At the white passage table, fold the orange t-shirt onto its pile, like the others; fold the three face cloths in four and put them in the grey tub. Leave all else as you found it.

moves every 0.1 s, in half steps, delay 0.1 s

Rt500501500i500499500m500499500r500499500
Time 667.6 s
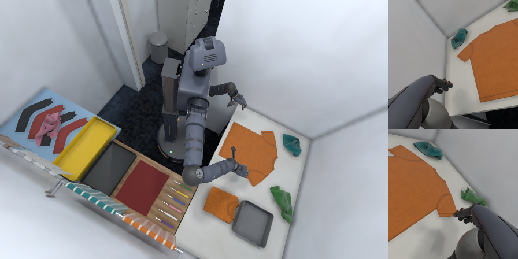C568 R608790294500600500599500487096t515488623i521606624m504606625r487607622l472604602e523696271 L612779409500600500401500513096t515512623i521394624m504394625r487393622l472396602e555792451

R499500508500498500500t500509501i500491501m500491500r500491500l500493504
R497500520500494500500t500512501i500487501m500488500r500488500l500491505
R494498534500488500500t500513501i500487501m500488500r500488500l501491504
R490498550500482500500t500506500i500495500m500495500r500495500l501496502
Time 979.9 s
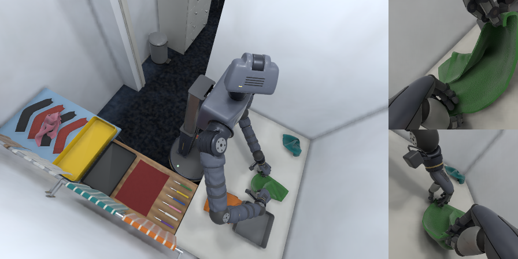C568 R647801258511599509578486561000t516540625i522553626m504549626r488547622l473549609e557718232 L668824293514598488426518565016t514473625i521439626m504445625r488445622l472443609e612756385

L504510500493500491500t501493500i500507500m500505500r500505500l501505500e496502505
Lt500493500i500506500m500505500r500505500l500505500e500502504
Lt500493499i500507499l500503500
Lt500493499i500507498m500504499
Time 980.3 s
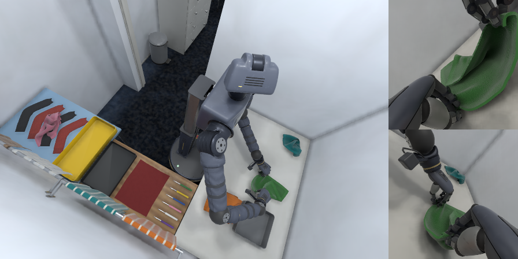C568 R647801258511599509578486561000t516540625i522553626m504549626r488547622l473549609e557718232 L669824293518597483427525564002t515465625i521447626m504450626r488451622l472450609e612757386

hold
Lt502480493i499510496m501507496
Lt504464482i498518491m501512493
Lt507454471i497523487m502516490
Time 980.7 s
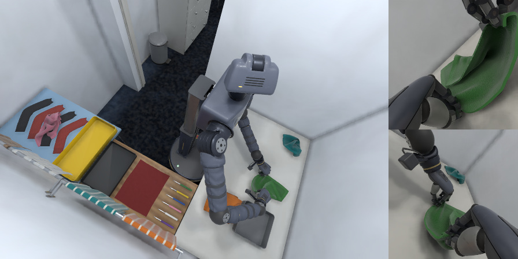C568 R647802258511599509578486561000t516540625i522553626m504549626r488547622l473549609e557718232 L669824293519597483427525564000t515462625i521453625m504450627r488453622l472451609e611757386

Lt506456472
Lm499516491
hold
Li497525486
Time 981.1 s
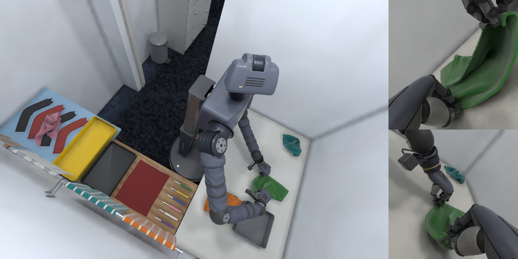C568 R647802258511599509578486561000t516540625i522553626m504549626r488547622l473549609e557718232 L669824292519597483427525564000t515458623i521452625m503451626r488453622l472451609e611757385

hold
Lt507458473
Li497525486
L500500506
L499494508502500501500
L498484510502502501500
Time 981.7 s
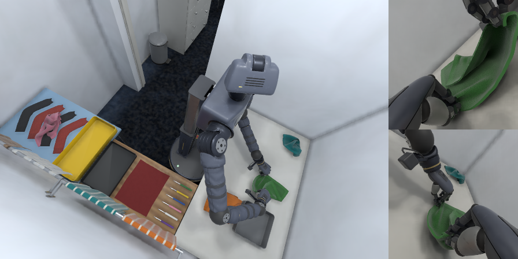C568 R647802258511599509578486561000t516540625i522553626m504549626r488547622l473549609e557718232 L669824293519597483427525564000t514454622i521450625m503452626r488453622l472451609e611757386

L498474510501502503500i496527485
L497468509503502503500
L497464509503504503500
L497466509
